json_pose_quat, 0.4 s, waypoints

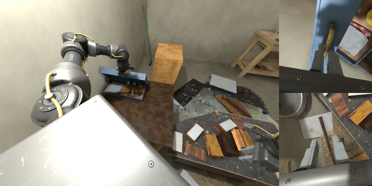R 452 -231 293, 0 -1 -100, 100 0 0, 29. L 482 632 248, 28 57 -77, -72 -41 -56, 8. Head 44 50. Camera 106 53 764, 46 45 -77, 69 -72 0
{"right": {"position": [0.452, -0.231, 0.293], "rotation": [0.002, 0.706, 0.708, -0.003], "gripper": 0.029}, "left": {"position": [0.482, 0.632, 0.248], "rotation": [0.336, -0.840, 0.426, 0.003], "gripper": 0.008}, "head": [0.767, 0.872]}

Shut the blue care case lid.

{"left": {"position": [0.452, 0.615, 0.225], "rotation": [0.322, -0.842, 0.432, 0.014], "gripper": 0.006}, "head": [0.765, 0.872]}
